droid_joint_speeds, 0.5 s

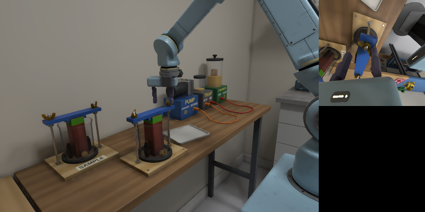R joints 8 26 14 107 -24 55 -123, 538 18 204, 2 -1 -100, -87 -49 -1, 50. Torso joints 586. Base. Camera 33 588 406, 67 -69 -28, -72 -69 -4

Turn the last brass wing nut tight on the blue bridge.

[-0.03, 0.14, 0.00, -0.25, -0.06, 0.14, -0.03, 0.31, 0.000, 0.000, 0.000, 0.000]
